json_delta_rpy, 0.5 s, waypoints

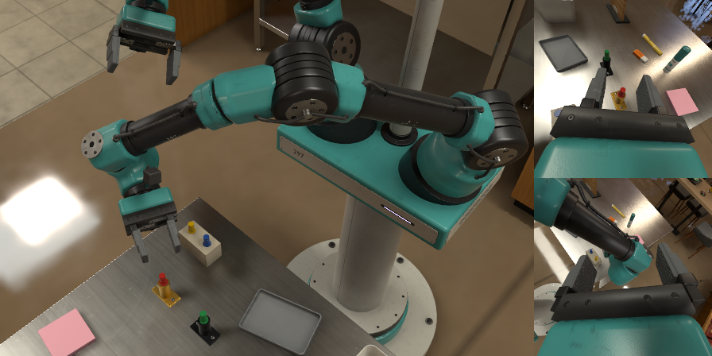R 493 -260 344, 69 61 -39, 73 -55 42, 94. L 643 -95 118, 45 85 -27, 89 -46 1, 48. Camera 1006 461 1043, -50 -43 -75, -65 76 1

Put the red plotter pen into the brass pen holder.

{"right": {"position": {"x": 0.1, "y": 0.1, "z": 0.0}}, "left": {"position": {"x": -30.2, "y": -1.7, "z": 35.2}, "rotation": {"roll": 0.1, "pitch": -0.4, "yaw": 0.0}, "grip": 1.00}}
